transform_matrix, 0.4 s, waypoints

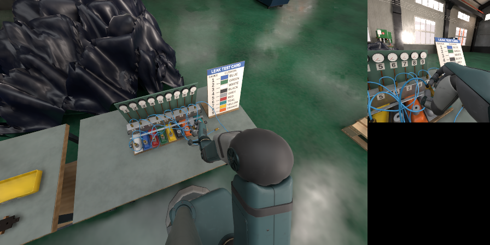R 133 553 971, -33 64 -70, 72 64 25, 3, tips 17 34 107, 19 58 106, 7 45 62. Base. Head 70 60. Camera -37 236 1643, 17 47 -87, 94 -34 0
matrix: -0.609 0.724 -0.325 0.133 0.425 0.643 0.637 0.553 0.670 0.250 -0.699 0.971; gripper: 0.003; thumb: 0.017 0.034 0.107; index: 0.019 0.058 0.106; middle: 0.007 0.045 0.062
base: 0.000 0.000 0.000
head: 1.226 1.046

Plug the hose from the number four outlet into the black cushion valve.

matrix: -0.381 0.793 -0.475 0.086 0.331 0.597 0.731 0.570 0.863 0.121 -0.490 0.971; gripper: 0.000; thumb: 0.018 0.043 0.102; index: 0.021 0.050 0.102
base: 0.000 0.000 0.001
